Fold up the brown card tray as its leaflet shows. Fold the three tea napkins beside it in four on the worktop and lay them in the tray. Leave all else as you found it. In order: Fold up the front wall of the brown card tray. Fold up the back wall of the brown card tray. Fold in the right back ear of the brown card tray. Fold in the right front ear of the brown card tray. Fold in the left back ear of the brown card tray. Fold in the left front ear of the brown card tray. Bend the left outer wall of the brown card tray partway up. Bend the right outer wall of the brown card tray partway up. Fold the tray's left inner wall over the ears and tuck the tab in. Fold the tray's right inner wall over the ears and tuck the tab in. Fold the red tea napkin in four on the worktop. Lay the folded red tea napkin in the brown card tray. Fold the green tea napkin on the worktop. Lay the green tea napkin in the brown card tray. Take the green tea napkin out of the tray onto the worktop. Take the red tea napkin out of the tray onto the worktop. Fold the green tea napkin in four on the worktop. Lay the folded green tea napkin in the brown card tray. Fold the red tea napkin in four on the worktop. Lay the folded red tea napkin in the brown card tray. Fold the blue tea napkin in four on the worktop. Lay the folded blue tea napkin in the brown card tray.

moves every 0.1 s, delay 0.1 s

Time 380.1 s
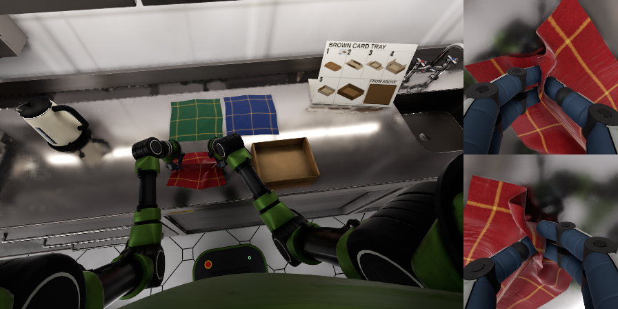C561 R489708356500600500568500426000t500494645i512505646m488505646e546656269 L442708353500600499558501581000t500510647i512495647m488497647e444656253

L497499500
L497499500
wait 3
L498499499t500484493i500509496m500507496
Lt500475486i500517491m500515492
Lt500466478i500524486m500522487
hold
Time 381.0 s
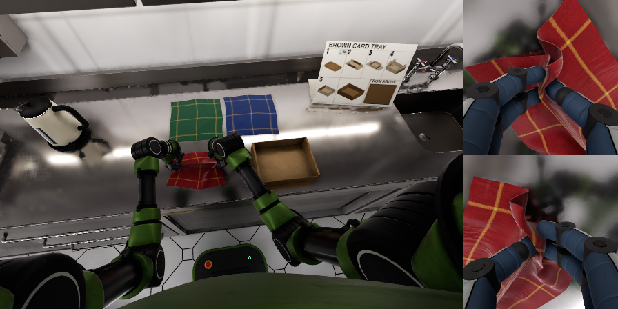C561 R488708356500600500568500426000t500493645i512505647m488505647e546656269 L442708353500600499558501581000t500509647i512496646m488498646e443656253

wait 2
Rt500528482i500478488m500478488
Rt500523487i500482491m500483491
Rt500518491i500487494m500487494
Rt500514494i500490496m500491496
Rt500511495i500492496m500493497
R505500499t500510496i500493497m500494497
R507500499t500509497i500494497m500495498
R509500499t500508497i500495497
R510500500t500507497m500496498
R511501500i500495498
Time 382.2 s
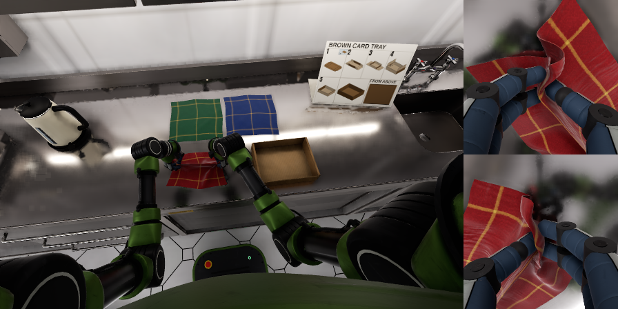C561 R489708356500600500568500426000t500492646i512506647m488505647e546656269 L442708353500600499558501582000t500509647i512496646m488498646e443656253

R511501500t500508497
R512501500i500495498m500498499
R512501500t500509497m500499500
R511500499t500508497
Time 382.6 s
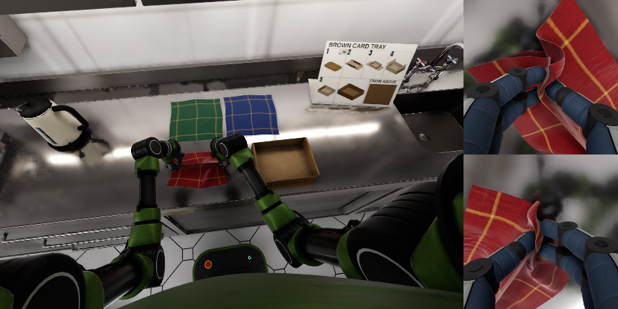C561 R492708356500600500568500426000t500491647i512507648m488503646e547656268 L442708353500600499558501581000t500509646i512497646m488498646e443656253

R509500499i500496498
R508500499
hold
hold
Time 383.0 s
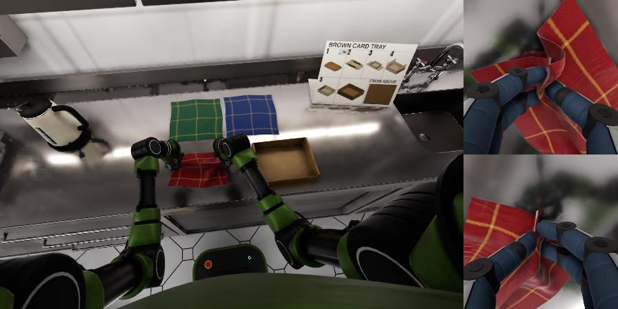C561 R494708356500600500568500426000t500490647i512506647m488505646e548656267 L442708353500600499558501582000t500509646i512497646m488498646e443656253

hold
hold
R503497498t500511495i500495498m500496498 L500497498
R504494496t500520490i500488495m500489495 L502494496501499500500
R505490494t500529483i500480490m500482490 L504490493501498500500
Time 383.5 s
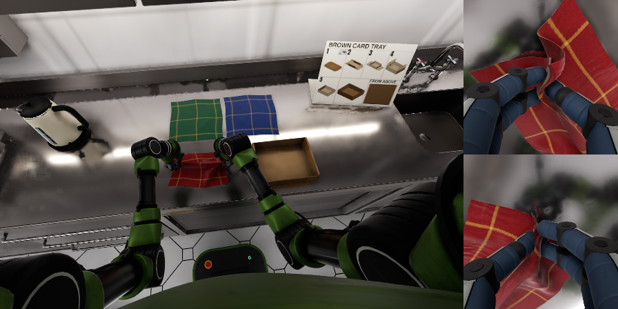C561 R494708356500600500568500426000t500490647i512506647m488504646e548656267 L442708352500600499558501582000t500509646i512497646m488498646e443656253

R506487492500499500500t500533479i500476487m500478488 L505486491501497500500
R507482491 L506482489
R509479489t500533478i500477487m500478487 L507479486500496501500
R510475487500499500500 L509475484500496501500
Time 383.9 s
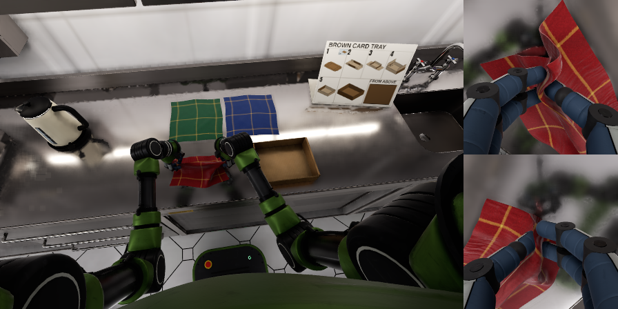C561 R496703354500600500568500427000t500491647i512505646m488505646e549657266 L444703350500600500556500583000t500509646i512497646m488498646e444657250

R512472485500498500500 L510472483500495500500
R512469484 L510470481500495500500
R512469484500498500500 L510469481500494500500
R512470485 L510470481500495500500
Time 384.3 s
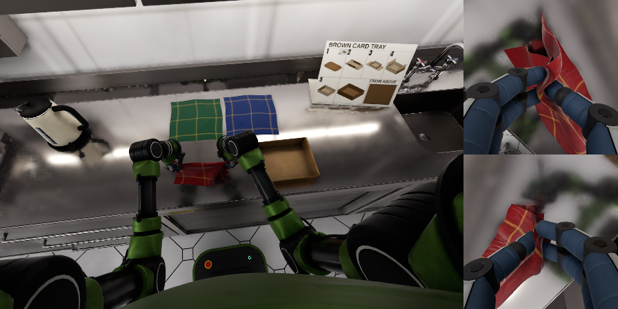C561 R499695350500600500569500428000t500491647i512505646m488504646e551657262 L447695345500600500551500586000t500509646i512497646m488498646e445657246

R511473486500498500500 L509472483500495500500
R510477488 L508476485499496500500
R508480489 L506480488499496500500
R507484492500499499500 L505485490
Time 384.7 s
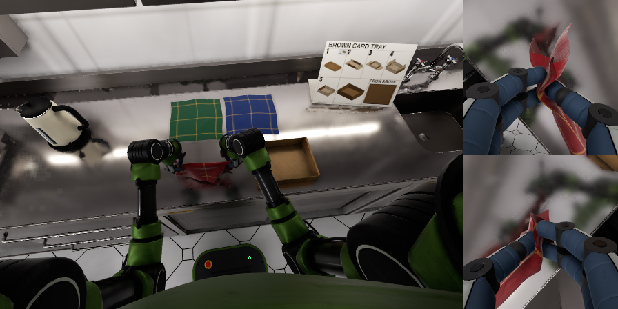C561 R501687346500600500570500429000t500491647i512505646m488504646e552657260 L450687341500600500547500588000t500509646i512497646m488498646e445657243

R505487493 L503488492500498501500
L502492494
R503495497
hold
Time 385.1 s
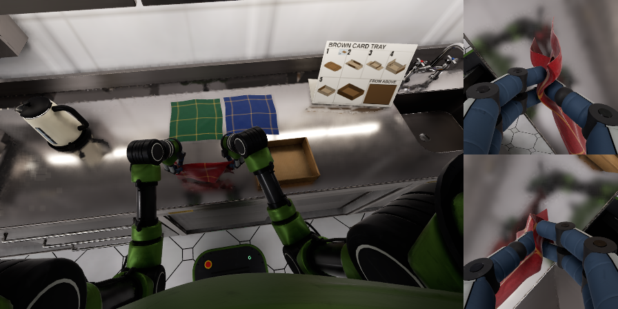C561 R503683344500600500571500429000t500491647i512505646m488504646e552657259 L451683338500600500545500589000t500509646i512497646m488498646e445657242

hold
hold
hold
hold
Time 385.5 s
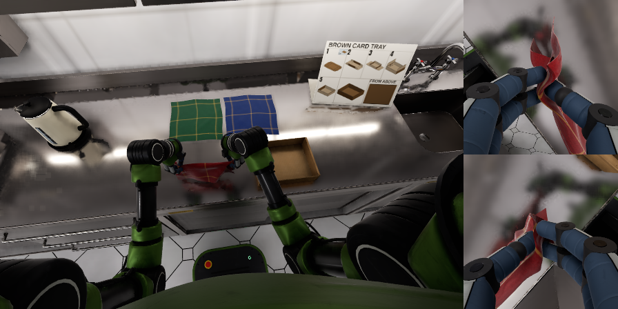C561 R503683344500600500571500429000t500491647i512505646m488504646e552657259 L451683338500600500545500589000t500509646i512497646m488498646e445657241

hold
hold
hold
hold
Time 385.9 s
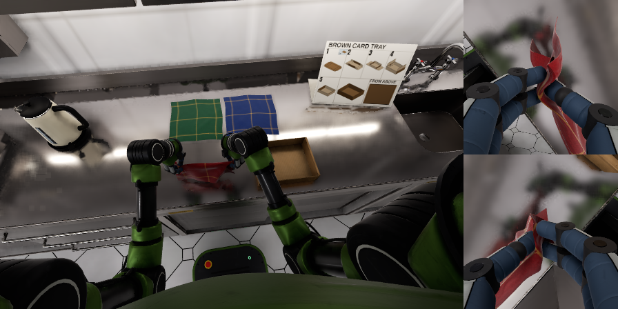C561 R503683344500600500571500429000t500491647i512505646m488504646e552657259 L451683338500600500545500589000t500509646i512497646m488498646e445657241

hold
hold
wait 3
R501503504499500500500 L499502504499499500500
R500506509498501500500 L498504508498499499500
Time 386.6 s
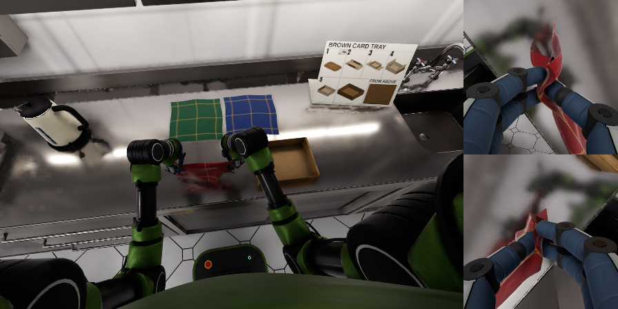C561 R503683344500600500571500429000t500491647i512505646m488504646e552657259 L451683338500600500545500589000t500509646i512497646m488498646e445657241

R499509513 L498507513498498499500
R499510516497502500500 L497510515497498499500
R499512517497502499500 L497512517497498500500
R499513519496502499500 L497514518496498500500
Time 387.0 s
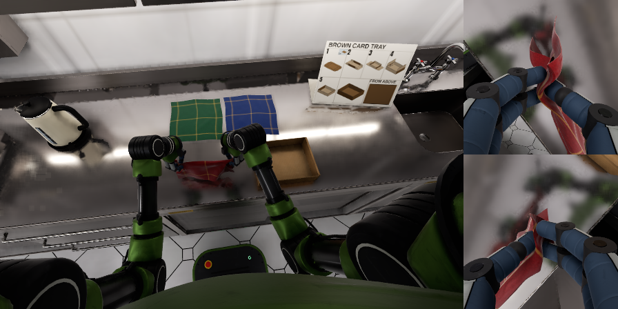C561 R502686348500600497570498429000t500491647i512505646m488505646e551657262 L450685342501600497543502590000t500509646i512497646m488498646e445657245

R498516520496502499500 L497516520496498500500
R498517522496502499500 L497518522496498500500
R498520523496503499500 L497520523496497500500
R498521525496503499500 L496521524496497500500
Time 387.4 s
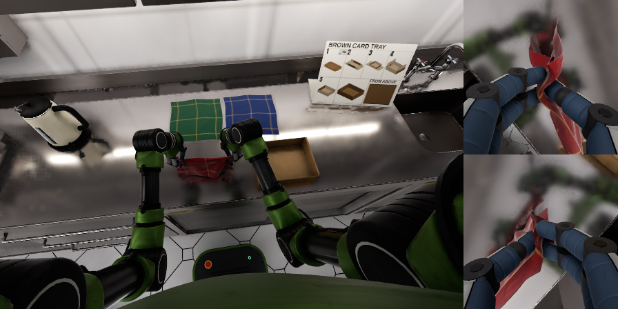C561 R501690354501600492568494427000t500491647i512505646m488505646e548656268 L450690348501600493542506591000t500509646i512497646m488498646e445656252

R498523526495503500500 L496522526495497500500
R497523526495503500500 L496523526495497500500
R497524527495503499500 L496524526495497500500
R497524526496503499500t500533479 L497524526495497501500
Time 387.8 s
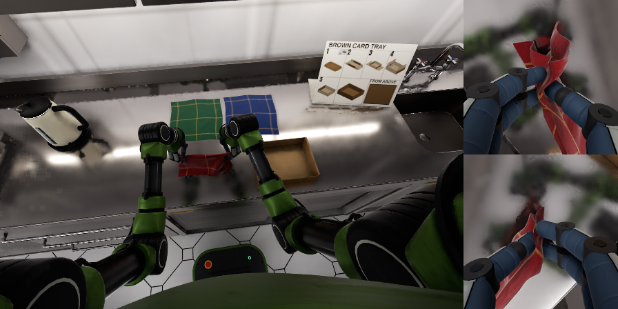C561 R500698362501599487566489426000t500491647i512505646m488505646e545654276 L449697356502599487539511592000t500509646i512497646m488498646e444655261

R498524525496503499500 L497524525495497501500
R498523524496503499500 L497523524496497501500
R498521522496503499500 L497521522496497500500
R498520521496502499500 L497520521497498500500
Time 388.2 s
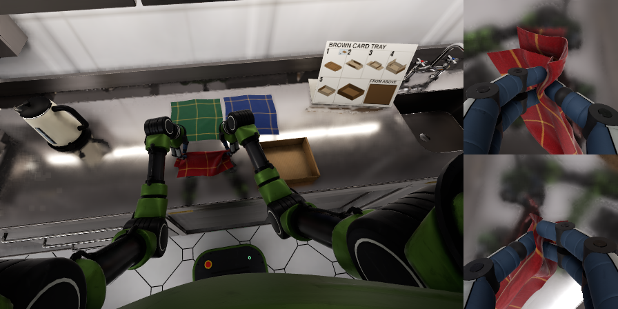C561 R499705369502598482563485424000t500491647i512505646m488505646e542652284 L448705364502598482536517592000t500509646i512497646m488498646e444652270

R498518519497502499500 L497519519497498500500
R498517518497502499500 L497518517497498500500
R498516516497502499500 L498516516497498500500
R499515515 L498514514497498500500
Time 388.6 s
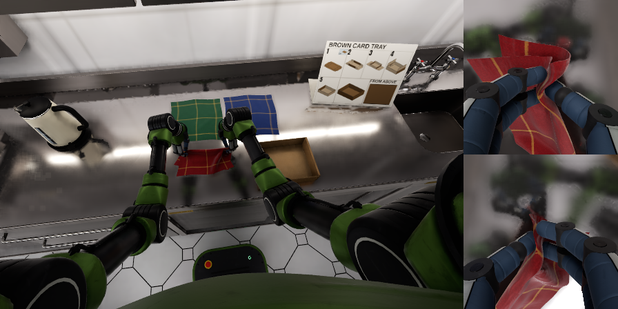C561 R499711375503597478561481424000t500491647i512505646m488505646e540648292 L447711370503597478534520592000t500509646i512497646m488498646e444649278

R499510511499501500500 L498510510
hold
R501502502500501500500
R501501499
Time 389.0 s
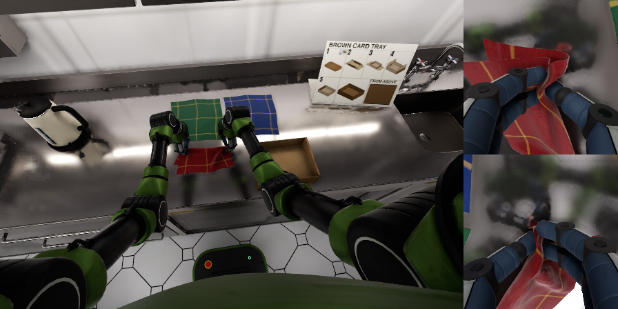C561 R498711374502597476560479423000t500491647i512505646m488505646e537642293 L447710369503597476533522592000t500509646i512497646m488498646e443642280

hold
L500501499
Rt500532479i500478487m500478488 Lt500468480i500522488m500521488
R501497499t500519488i500490494m500490494 L500499499t500481488i500509494m500508494
R501495499t500492497i500514500m500514500 L500497499t500508498i500484500m500484500
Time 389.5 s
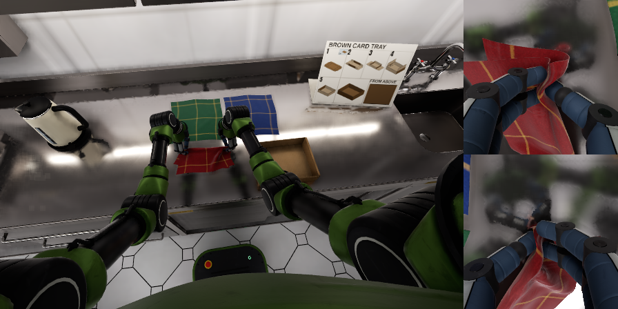C561 R498714379503597476560479423000t500491647i512505646m488505646e538645298 L447714373503597476532522592000t500509646i512497646m488498646e443645284

R501494499t500474499i500527501m500526501 L500496498t500523500i500470501m500466501
R500495499t500469500i500534501m500535501 L500496498t500532501i500470502m500466502
R500496499i500524500m500524501 L500495499i500476500
R500495499t500490500i500512500m500512500 L500495499t500511500i500488500
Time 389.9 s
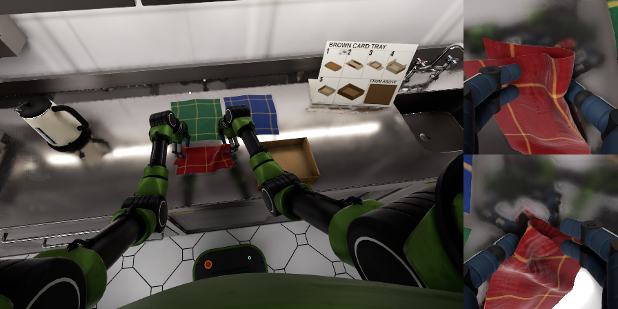C561 R498713378503597476560479423049t500466645i512532647m488532647e538645298 L447713373503597476532522592047t500533646i512470647m488468647e443646284

R500493499t500498500i500503500m500503500 L500493499i500495500
R500489499501499500500 L500489499501501500500m500499500
R500483498503494501500 L501483498503506501500
R500476497507488501500 L501476498507512501500
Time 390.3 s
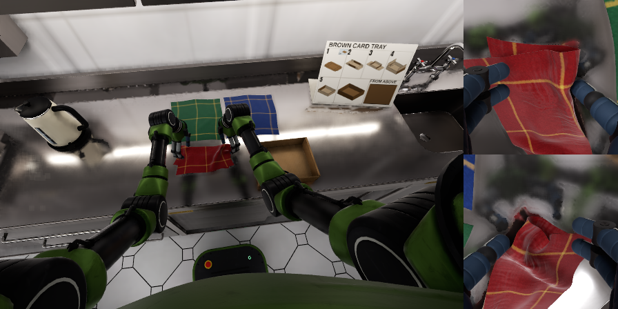C561 R498711379503597476560479423060t500461645i512538647m488538647e538645297 L447711373503597476533522592060t500539646i512462647m488462647e443646284

R500469495509484502500 L502469495510517501500
R501465493511482503500 L502466492511519500500
R501466491511481504500 L501466490511520499500
R502469490511481504500 L501469490511520499500
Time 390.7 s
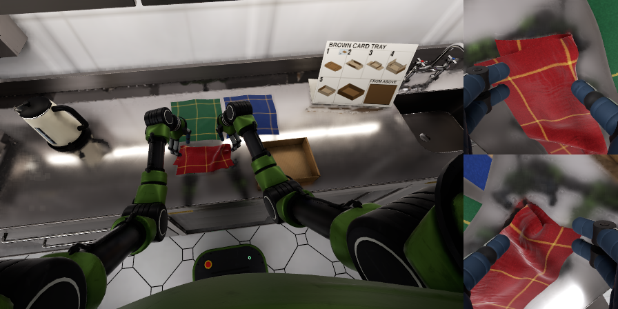C561 R498699373504599486572488432060t500461645i512538647m488538647e539644288 L447699368499599486549513586060t500539646i512462647m488462647e443645275

R502474491510481504500 L501474492511520498500
R501479493510483504500 L501479494510519498500
R501486496507488503500 L501486496508514498500
R501493498504493502500
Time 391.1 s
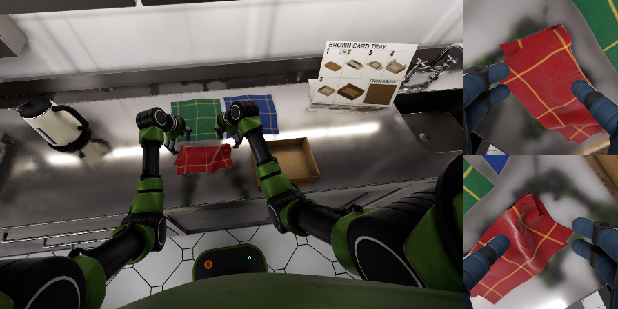C561 R499694376501600498585498447060t500461645i512538647m488538647e542650288 L447694370499600498565503576060t500539646i512462647m488462647e443651273

R501497499
hold
hold
hold
R499501498500499500500 L497499499
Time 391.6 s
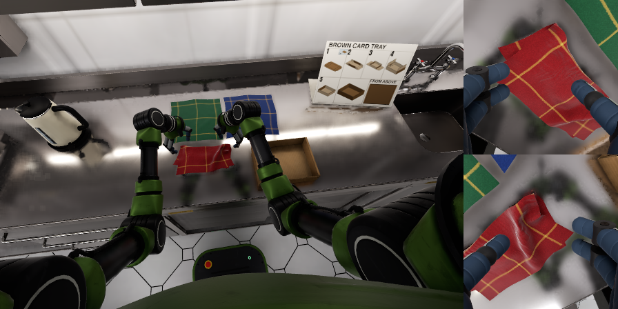C561 R499693376500600500587500451060t500461645i512538647m488538647e543651286 L447693370499600501569500573060t500539646i512462647m488462647e443651272

R497502498500498500500 L493499500
R493503497500495500500 L487500501500501500500
R489503496500493500500 L482500502
R484502495500489500500 L476500503
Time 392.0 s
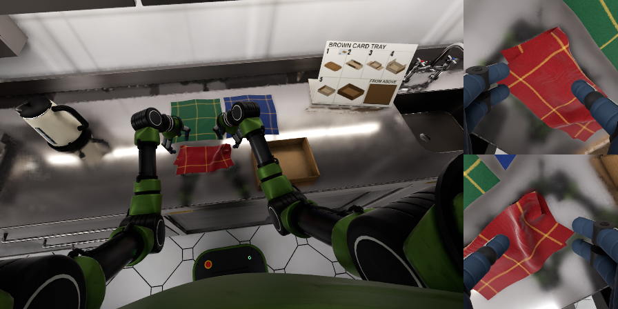C561 R497694375500600500588500453060t500461645i512538647m488538647e543651286 L445693370500600501569500572060t500539646i512462647m488462647e442651272

R479502493500486500500 L471499504500501500500
R473504492500482500500 L467499504500502500500
R469507491500480500500 L463499504
R466511490500478500500 L460499505499502500500
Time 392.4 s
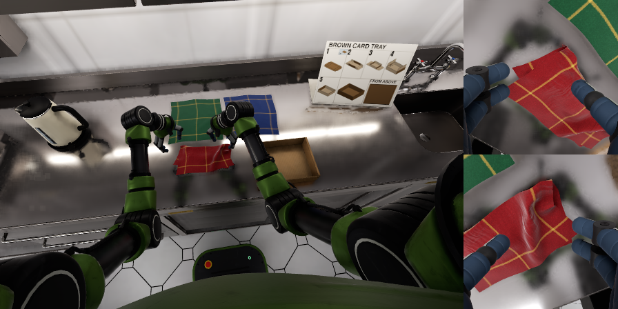C561 R491695374500600500594500467060t500461645i512538647m488538647e541650288 L436693372500600500570500571060t500539646i512462647m488462647e439650274

R465514490500477500500 L459499506499502500500
R466518490500477500500 L461500505
R468519491500478500500 L464500504500502500500
R472521491500481500500 L470502503
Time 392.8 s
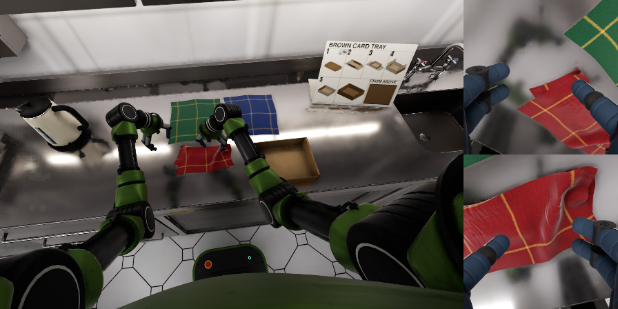C561 R480700371501600500600499491060t500461645i512538647m488538647e537648291 L424693374500600499571500570060t500539646i512462647m488462647e435648278

R477522493500484501500 L475502503
R482522494500488501500 L481502502500501500500
R487522496500491501500 L486502501
R492520496500494500500 L491501501
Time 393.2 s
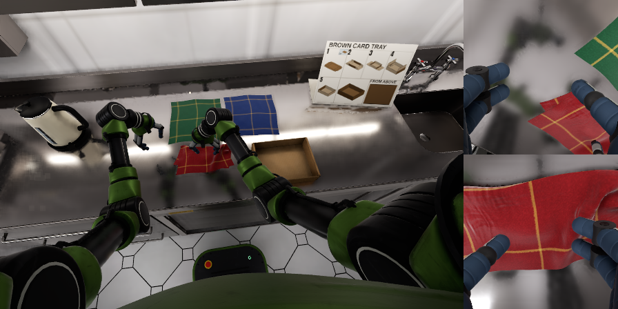C561 R473707369501600500600499508060t500461645i512538647m488538647e533646294 L416694375500600500572500569060t500539646i512462647m488462647e431646281

R496519497
R499516498
R500513499
R501509499
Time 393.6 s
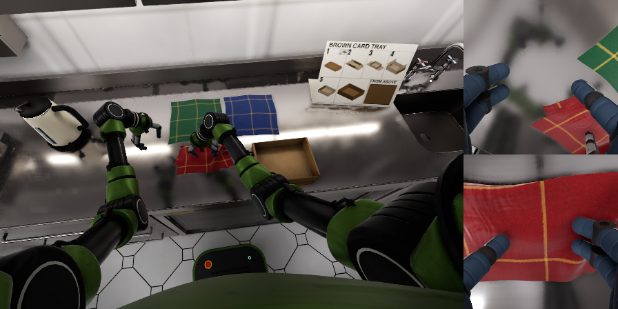C561 R471713368501600500599499512060t500461645i512538647m488538647e531644296 L414695375500600499573500569060t500539646i512462647m488462647e430645282

R501505499
hold
R501501499
hold
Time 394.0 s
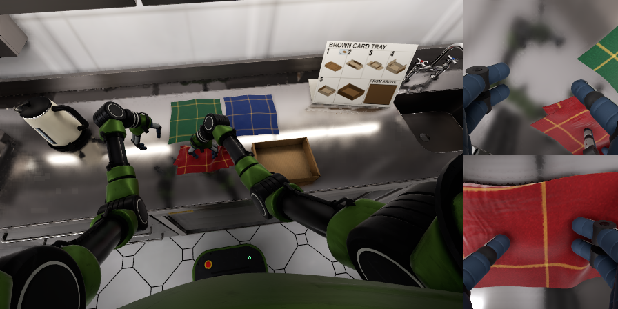C561 R471715368501600500599499512060t500461645i512538647m488538647e531644296 L414695375500600500573500569060t500539646i512462647m488462647e430645282

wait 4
R502499499 L502498499
hold
hold
hold
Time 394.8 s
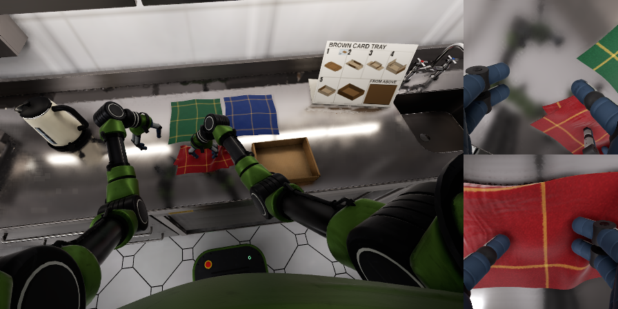C561 R471715368501600500599499512060t500461645i512538647m488538647e531644296 L414694375500600499573500569060t500539646i512462647m488462647e430645282

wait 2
R501500499
R501502499
R501503499
R501503499
R501502499
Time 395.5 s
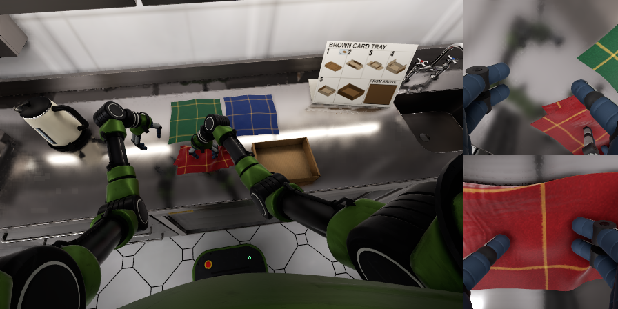C561 R471716368501600500599499512060t500461645i512538647m488538647e531644296 L414694375500600499573500569060t500539646i512462647m488462647e430645282

hold
hold
R501502499t500504500i500496500m500496500
Rt500505500i500495500m500495500
R501502499500500500500t500505500
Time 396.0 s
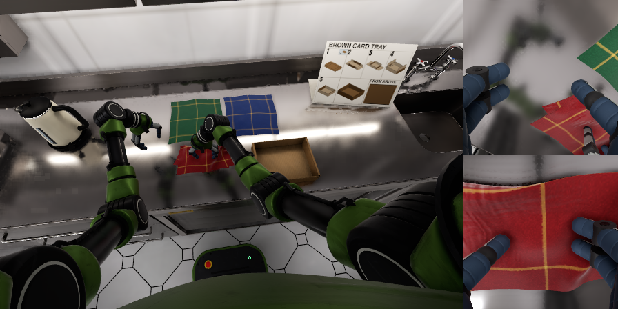C561 R471716369501600500599499512059t500462645i512538647m488537647e531644297 L414694375500600500573500569060t500539646i512462647m488462647e430645282

Rt500505500i500495500m500495500
Rt500505500i500495500m500495500
R501502498t500505500i500495500m500495500
Rt500505500i500495500m500495500
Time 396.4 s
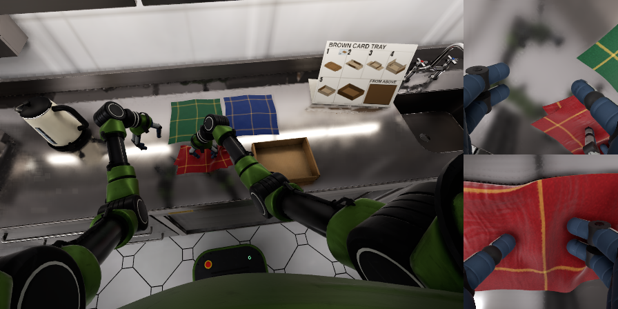C561 R471716369501600500599499512049t500467645i512532646m488532646e530644297 L414694375500600500573500569060t500539646i512462647m488462647e430645282

Rt500505500i500495500m500495500
Rt500505500i500495500m500495500
Rt500505500i500495500m500495500
Rt500505500i500495500m500495500
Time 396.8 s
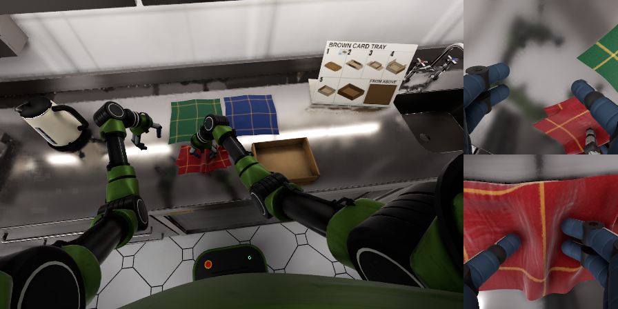C561 R471716369501600500599499512038t500472645i512527646m488527646e530644297 L414694375500600500573500569060t500539646i512462647m488462647e430645282

R501503498t500505500i500495500m500496500
Rt500505500i500496500m500496500
Rt500505500i500496500m500496500
R502502498500500499500t500505500i500496500m500496500
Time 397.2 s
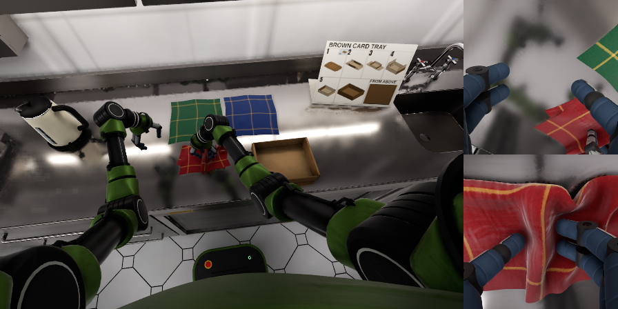C561 R471716369501600500599499512028t500477645i512522646m488522646e530644297 L414694375500600500573500569060t500539646i512462647m488462647e430645282

Rt500505500i500496500m500496500
Rt500505500i500496500m500496500
R502503499t500505500i500496500m500496500
Rt500505500i500496500m500496500
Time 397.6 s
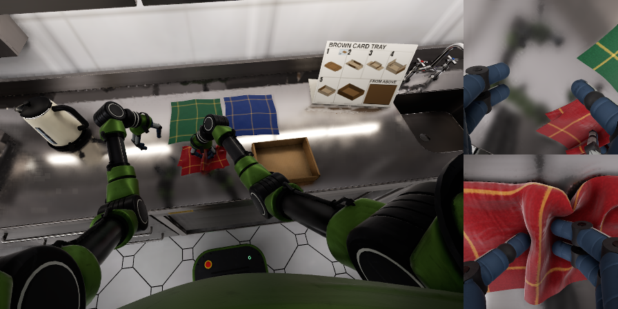C561 R471716369502600500599498512019t500482645i512518646m488517646e530644297 L414694375500600500573500569060t500539646i512462647m488462647e430645282

Rt500505500i500496500m500496500
R503502498t500505500i500496500m500496500
Rt500505500i500496500m500496500
Rt500505500i500496500m500496500
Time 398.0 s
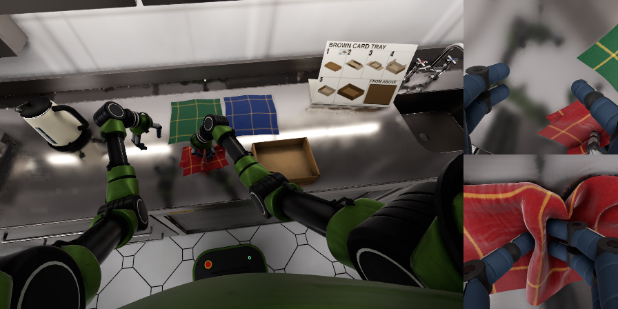C561 R471716369502600500599498512010t500486645i512514646m488513646e530644297 L414694375500600500573500569060t500539646i512462647m488462647e430645282

R503503499t500505500i500495500m500496500
Rt500506500i500495500m500496500
Rt500506499i500495500m500495500
Rt500507499i500494500m500495500
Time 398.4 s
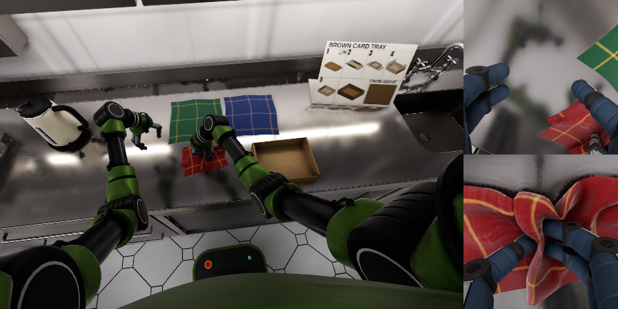C561 R471716369502600500599498512003t500490646i512510647m488510647e530644297 L414694375500600500573500569060t500539646i512462647m488462647e430645282

Rt500502499i500493499m500494500
Rt500504498i500497499m500498499
Rt500516493i500488495m500489495
Rt500527485i500481490m500481490
Rt500533479i500475486m500475486
